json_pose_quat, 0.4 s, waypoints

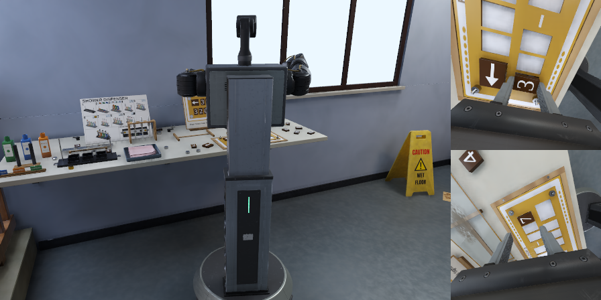R 612 -219 122, 0 0 -100, -99 -10 0, 56. L 464 24 29, 0 1 -100, -95 -30 0, 47. Base. Camera -1429 185 646, 94 -6 -34, -7 -100 -1
{"right": {"position": [0.612, -0.219, 0.122], "rotation": [0.001, 0.743, -0.669, -0.001], "gripper": 0.056}, "left": {"position": [0.464, 0.024, 0.029], "rotation": [0.003, -0.806, 0.592, 0.002], "gripper": 0.047}, "base": [0.000, 0.000, 0.000]}

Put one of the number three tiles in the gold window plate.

{"right": {"position": [0.613, -0.219, 0.122], "rotation": [0.002, 0.746, -0.666, -0.001]}, "left": {"position": [0.464, 0.024, 0.023], "rotation": [0.002, -0.807, 0.590, 0.000], "gripper": 0.037}}
